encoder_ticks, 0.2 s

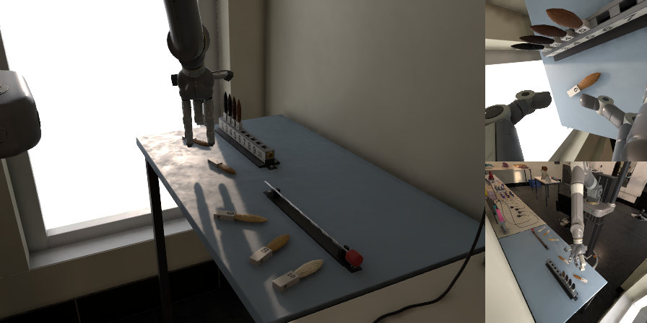R joints -6 53 28 102 74 2 60, 626 395 116, 30 51 -81, -36 -72 -59, 43, tips 0 -34 158, 30 124 157, 0 32 160, -30 124 157. Torso joints 890. Camera 130 -786 500, 43 81 -40, 88 -48 -2
1982,2652,2365,3203,2895,2069,2730,43,0,-34,158,30,124,157,0,32,160,-30,124,157,890

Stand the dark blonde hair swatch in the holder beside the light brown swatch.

1869,2630,2225,3176,2874,2199,2836,42,0,-34,158,30,124,157,0,32,160,-30,124,158,890
